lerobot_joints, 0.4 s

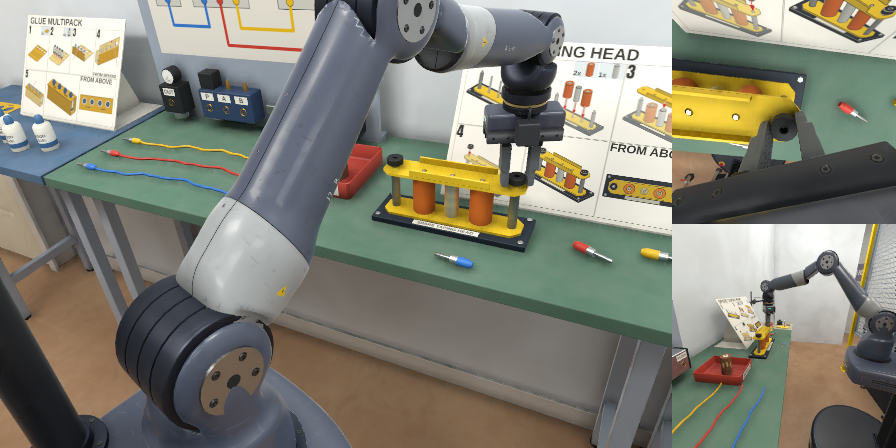R joints 2 53 51 0 76 140, 652 -16 114, 0 0 -100, 62 -78 0, 29. Torso joints 470. Camera -81 -358 565, 57 61 -56, 68 -72 -9
{"j1.pos": 1.5, "j2.pos": 52.7, "j3.pos": 51.3, "j4.pos": -0.1, "j5.pos": 75.8, "j6.pos": 139.9, "grip.pos": 26, "t1.pos": 469.9}

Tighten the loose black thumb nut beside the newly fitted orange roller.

{"j1.pos": 1.5, "j2.pos": 52.7, "j3.pos": 51.2, "j4.pos": -0.2, "j5.pos": 76.0, "j6.pos": 168.5, "grip.pos": 40, "t1.pos": 470.0}
